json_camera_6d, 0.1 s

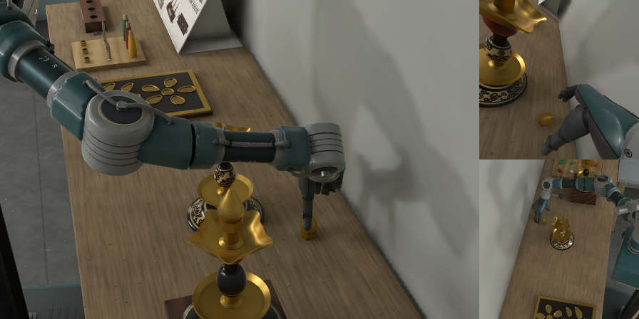R 132 84 1282, 0 82 57, 17 -56 81, 95, tips 15 -11 123, 23 99 125, 6 100 126, -10 40 66, -21 39 59. Base. Camera 888, 0 -82 -58
{"arm": {"position": [0.132, 0.084, 1.282], "rotation": [-0.985, -0.102, 0.140, 0.173, -0.561, 0.809], "gripper": 0.095, "thumb": [0.015, -0.011, 0.123], "index": [0.023, 0.099, 0.125], "middle": [0.006, 0.100, 0.126], "ring": [-0.010, 0.040, 0.066], "little": [-0.021, 0.039, 0.059]}, "base": [0.000, 0.000, 0.000]}

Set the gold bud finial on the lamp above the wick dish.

{"arm": {"position": [0.133, 0.103, 1.297], "rotation": [-0.985, -0.102, 0.139, 0.172, -0.562, 0.809], "gripper": 0.073, "thumb": [0.015, 0.003, 0.124], "index": [0.023, 0.087, 0.125], "middle": [0.006, 0.089, 0.126], "ring": [-0.010, 0.040, 0.066], "little": [-0.021, 0.039, 0.059]}, "base": [0.000, 0.000, 0.000]}
